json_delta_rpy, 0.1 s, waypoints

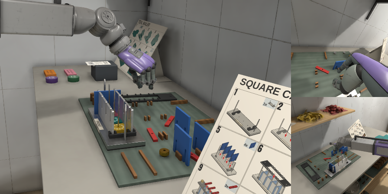R 804 97 952, 23 20 -95, 66 -75 0, 6, tips 15 30 122, 16 65 123, 6 36 86, -9 31 78, -18 32 70. Base. Camera 373 -748 1229, 43 84 -32, 90 -44 4

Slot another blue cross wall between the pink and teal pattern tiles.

{"arm": {"position": {"x": 10.7, "y": -16.1, "z": -2.7}, "rotation": {"roll": -0.2, "pitch": -0.1, "yaw": 5.6}, "thumb": {"thumb_x": 0.1, "thumb_y": -0.1, "thumb_z": 0.0}, "index": {"index_x": 0.4, "index_y": -0.3, "index_z": 0.3}, "middle": {"middle_x": 0.0, "middle_y": 0.1, "middle_z": 0.1}, "ring": {"ring_x": 0.2, "ring_y": -0.2, "ring_z": -0.2}, "little": {"little_x": 0.6, "little_y": 0.6, "little_z": 0.3}}, "base": {"forward": -0.6, "left": 0.1, "turn_left": 0.0}}
